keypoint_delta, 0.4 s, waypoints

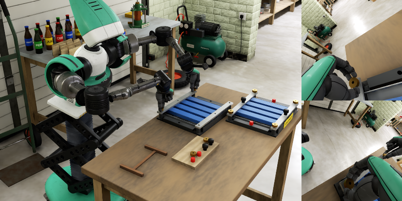R 45 874 1647, -1 100 0, 12 0 99, 22, tips 15 28 124, 24 64 126, 6 66 125, -10 40 66, -21 39 60. L 225 875 1867, 1 100 0, -45 0 -89, 22, tips 15 -29 125, 24 -66 125, 6 -66 125, -10 -40 66, -21 -39 60. Base. Camera 940, 0 45 89, 100 0 0

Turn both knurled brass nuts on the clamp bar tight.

R500501500505500519493500482t501514496i499492498m500493498r500500497l500500497 L500500500511499517488499486t501481494i499508497m500509496r500500497l500500497 B500500500
